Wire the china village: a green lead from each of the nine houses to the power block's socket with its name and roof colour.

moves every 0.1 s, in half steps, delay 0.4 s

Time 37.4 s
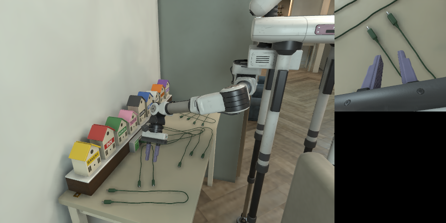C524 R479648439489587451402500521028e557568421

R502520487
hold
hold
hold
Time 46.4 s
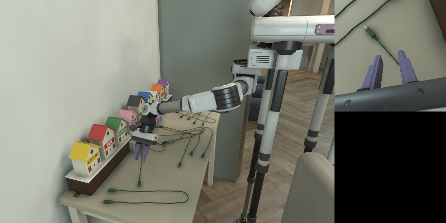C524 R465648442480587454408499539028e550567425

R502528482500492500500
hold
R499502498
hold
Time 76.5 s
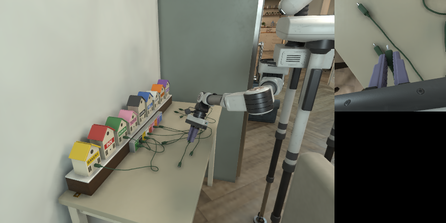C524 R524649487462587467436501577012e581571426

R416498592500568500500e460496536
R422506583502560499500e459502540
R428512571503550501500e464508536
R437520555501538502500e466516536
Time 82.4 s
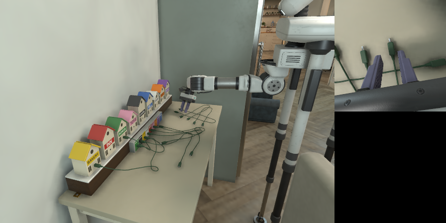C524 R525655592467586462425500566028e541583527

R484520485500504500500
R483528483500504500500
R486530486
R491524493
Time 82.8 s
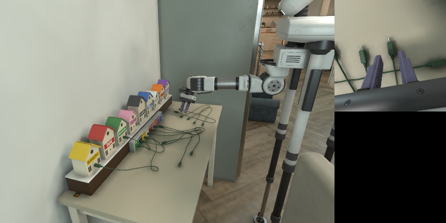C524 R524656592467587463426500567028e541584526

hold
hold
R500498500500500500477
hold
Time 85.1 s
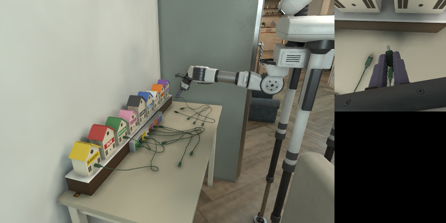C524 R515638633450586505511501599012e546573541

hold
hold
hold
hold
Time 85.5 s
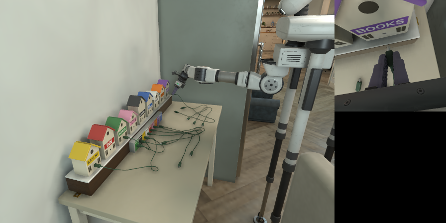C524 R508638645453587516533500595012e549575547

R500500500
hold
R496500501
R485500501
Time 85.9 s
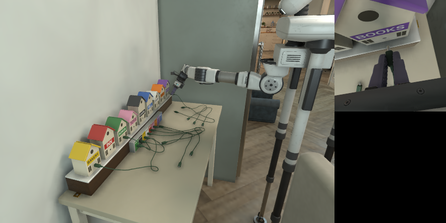C524 R506638646453586517533500594012e550576548

R480500503
R482500502
R487498505
R487498505
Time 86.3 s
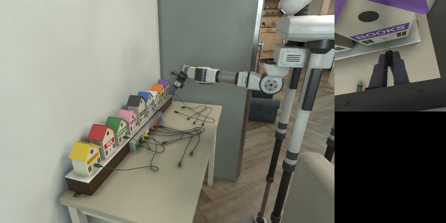C524 R506638646452586517533500594012e550576548

R487498505
R481500507
R479500507
R477500508
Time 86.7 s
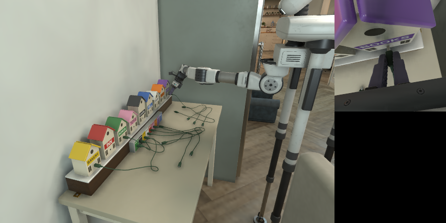C524 R502638646453587516533500594012e551577550

R477500508
hold
R481500507
hold
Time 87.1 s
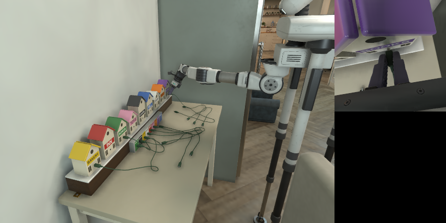C524 R501638647454587515533500595012e552577552

hold
R492500503
R500500500e491490486
R502500499
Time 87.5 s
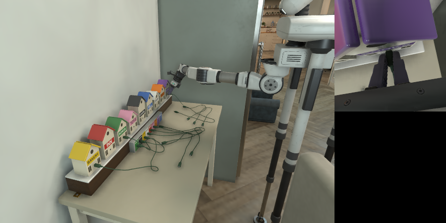C524 R501638647454588515533501594012e552578552

hold
hold
R500500500500500500516
hold
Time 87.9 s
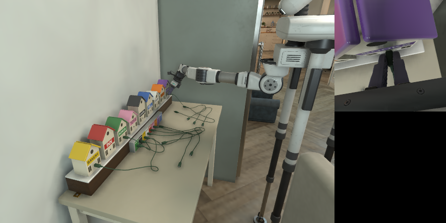C524 R501638647453587516533500594012e551576550

hold
R502500499
hold
hold
R507490495
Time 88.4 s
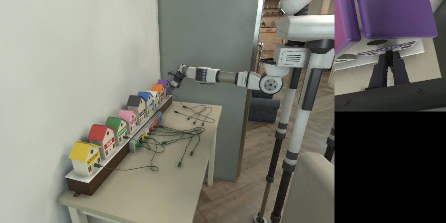C524 R501638647453586517533500594012e551576550

R522472490500498500500
R537466472500490500500
R548476449500476500500
R550496427500460500500e481476458
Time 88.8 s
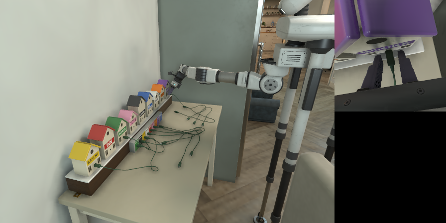C524 R501638647453587517533500594028e551576550

R552516409499448498500e482488462
R553528398499442498500e483496459
R554534396499440498500
R554536396497440499500
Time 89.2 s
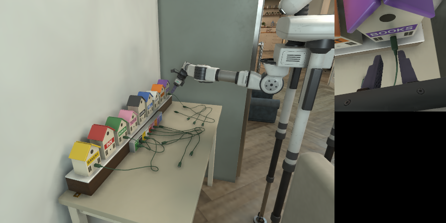C524 R508632640451586513524500597028e548572544

R556536397497440499500
R556536397499440498500e486522462
R555538399499440498500e488516460
R547542407497446499500
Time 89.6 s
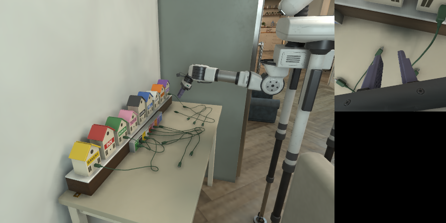C524 R521638617451586490479499598028e543572533

R539546418497454499500e492506471
R523546439499468498500e494502479
R506540464500484500500
R500532481
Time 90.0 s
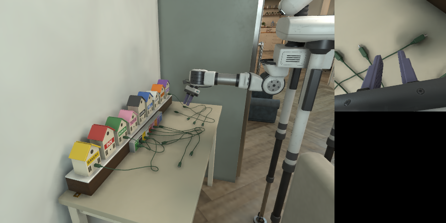C524 R533645595460587470440499580028e540577525

R498514494500498500500
hold
hold
R494506496499494498495
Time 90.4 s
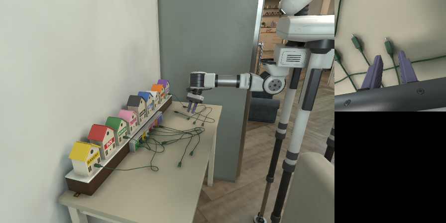C524 R537655584466586463425500566028e539578521

R490510489499488498500
R487516488499488498500
R489520487500490500500
R490524491500494500500
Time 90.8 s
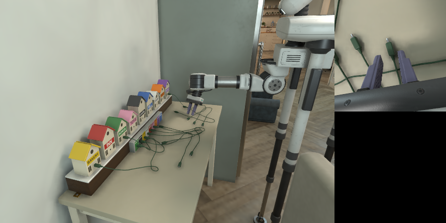C524 R536656583467586462425500566028e539579520

R494522494
R499514496
hold
hold
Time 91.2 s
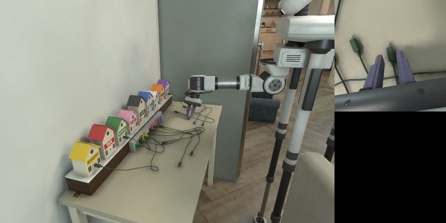C524 R534659581471587459420501559023e539581519

R501498502500500500477
hold
R500500500
hold
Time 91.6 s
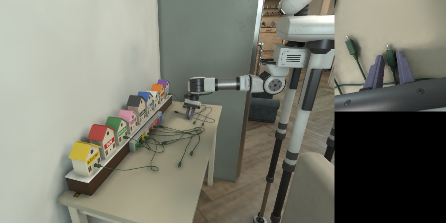C524 R533662580471587459419501559023e539583519

hold
hold
hold
hold
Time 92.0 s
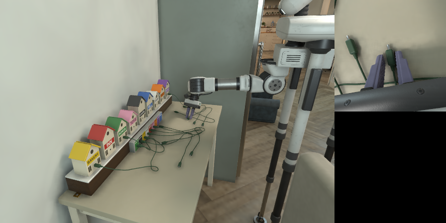C524 R534662580471587459419501559013e539583519

R497474499501502502500e498482494
R492448496501506502500e496462489
R476442487500522500500e493454469
R460450476500540500500e493454445
R444466469500554500500e495456432
R437486465500564500500e498464418
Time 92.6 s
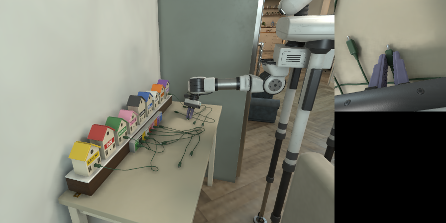C524 R533660580470586460419500559012e539582518

R433494462500566500500e503466408
R433498462500566500500e509468406
R434496464501568502500e514472404
R437498465501568502500e519476406
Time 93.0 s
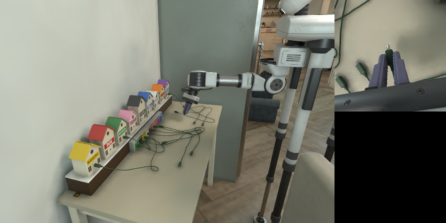C524 R524649575459587472443500582012e538570503

R437504467500562500500e522482418
R437510474500556500500
R439520484500544500500
R443530495500530500500
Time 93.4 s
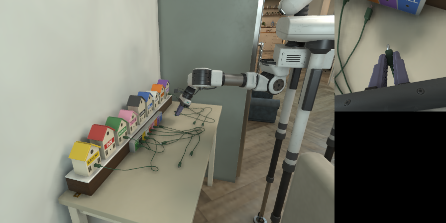C524 R509648567450587496491500600012e541564483

R455532504500516500500
R469530507e493518515
R485518505
hold
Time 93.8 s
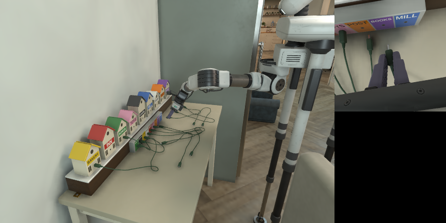C524 R496652562452587514528500596012e543566473

hold
hold
hold
R490500501
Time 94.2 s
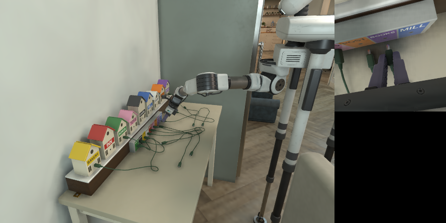C524 R490657563453587516532500595012e542568475

R482500502
R482500504
R485500505
R487500505
R485500505
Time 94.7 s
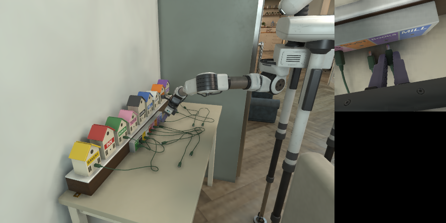C524 R488657563453587516532500595012e542568476

R481500507
R479502507
R476502509
R475502507
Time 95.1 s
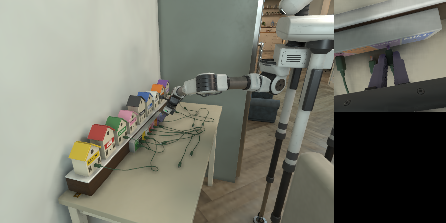C524 R486657564454587516532500595012e542569477

R479502507
hold
hold
R491502503e500498500
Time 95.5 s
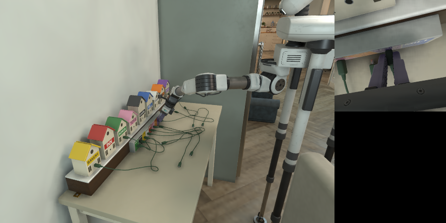C524 R485657564455588516532500595012e541570478

R498502501e501494497
R500502500
hold
hold
R502500499
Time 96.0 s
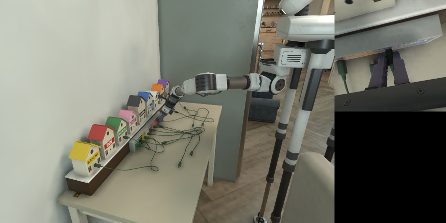C524 R485657564454587516532500595012e541569478

hold
hold
R504500499500500500516
hold
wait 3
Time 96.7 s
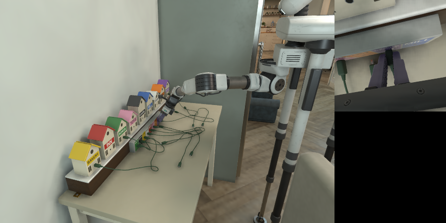C524 R485657564453587516532500595012e542569477

hold
R509490497
R527468492500496500500
R549458489500482500500
R571462490500464500500e503470503
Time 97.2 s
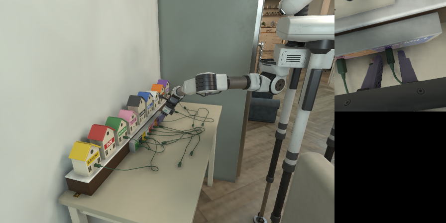C524 R486657564453587516532500595028e542569477

R585478493500446500500e495480527
R590490495500434500500e487498547
R594500496499428498500e484510561
R597502497499426498500e483518566
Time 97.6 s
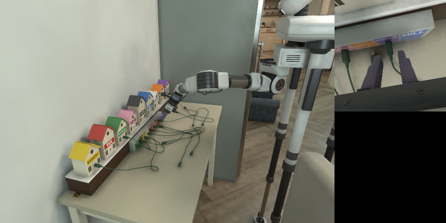C524 R493650562452587512523499597028e543563475

R597502497497426499500e485528569
R599504496497426499500e487532564
R597510497500428500500e491538557
R590516495500430500500e493540545
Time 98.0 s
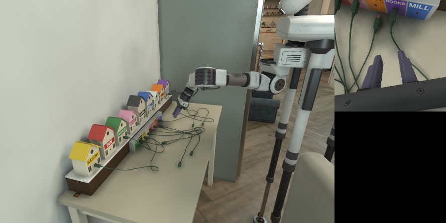C524 R513648561452587488474499597028e540564486

R569528490499446498500
R535538485497470499500
R512534487497486499500
R502516495
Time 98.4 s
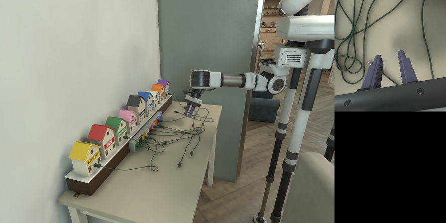C524 R531649560462587467433499574028e538570495

hold
R500500500
hold
R498506494503500501500
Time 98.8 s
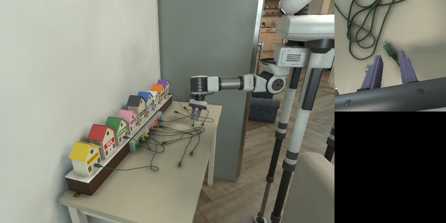C524 R541655558473586457415500553028e538577499

R492518484503498501500
R491526480
R492528484
R495522493
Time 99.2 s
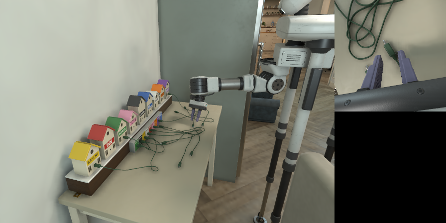C524 R541656557473587458415500553028e538578498

hold
hold
R500500500500500500472
hold
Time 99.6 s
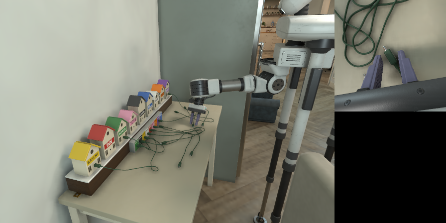C524 R539662554474587458415499552028e538581495

hold
hold
hold
hold
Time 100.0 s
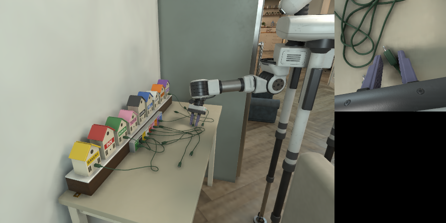C524 R539662554474587458415500552025e538581495

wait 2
R498472501500502500500e499478498
R492446503499506498500
R476440509499524498500
R455450516500546500500e503448486
R439468524500560500500e504454482
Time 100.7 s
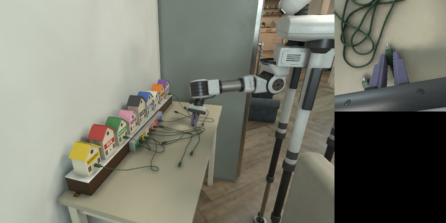C524 R539662554474587458415500552012e538581495

R432486529500566500500e505468479
R431496531501570502500e506472476
R432498531501572502500e507478468
R434496530500570500500e508482463
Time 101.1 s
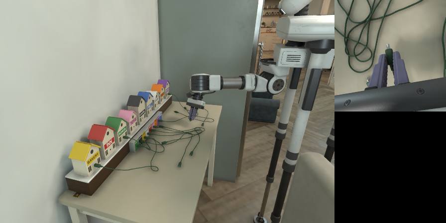C524 R534651556467587463426500567012e538571493

R434500530500570500500e509486461
R435504532503566501500e509494465
R435508532503560501500e506502475
R437520527500548500500e500514489
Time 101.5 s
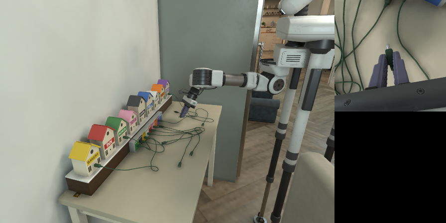C524 R517648563452587487475501597012e540564486

R442530523500532500500e496522506
R454534519500516500500e494526513
R467532514500506500500e495522515
R483520506
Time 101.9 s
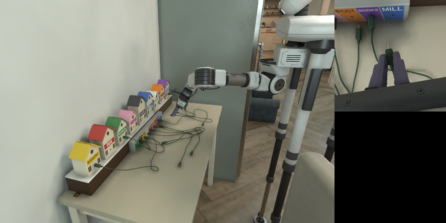C524 R503650570451587511522500598012e541564481

hold
hold
hold
R492500503
